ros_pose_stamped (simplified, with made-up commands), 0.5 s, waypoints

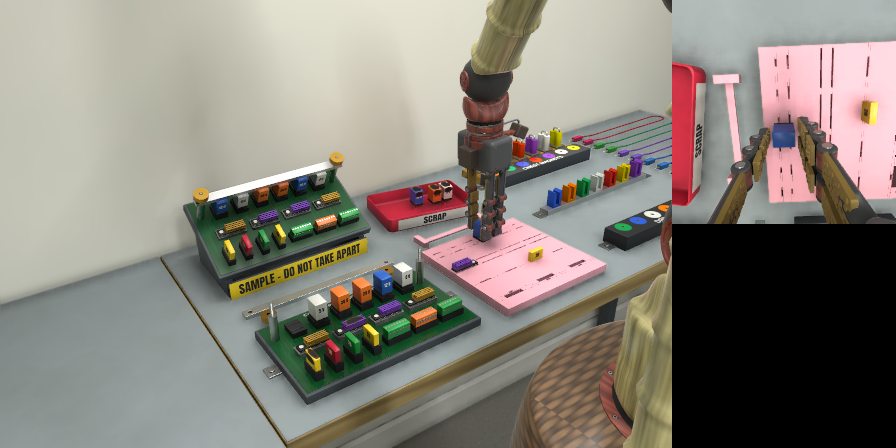R 566 -236 52, 0 -4 -100, -100 3 0, 36. Base. Camera -160 514 589, 77 -45 -46, -53 -84 -6
pose: {position: {x: 0.5656, y: -0.2361, z: 0.0525}, orientation: {x: 0.696, y: -0.717, z: 0.012, w: 0.013}}
gripper: {position: 0.0361}
base: {forward: 0.0000, left: 0.0000, turn_left: 0.000}

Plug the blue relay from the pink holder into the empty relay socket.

pose: {position: {x: 0.5656, y: -0.2365, z: 0.0489}, orientation: {x: 0.696, y: -0.717, z: 0.012, w: 0.012}}
gripper: {position: 0.0161}
base: {forward: 0.0005, left: -0.0006, turn_left: 0.000}
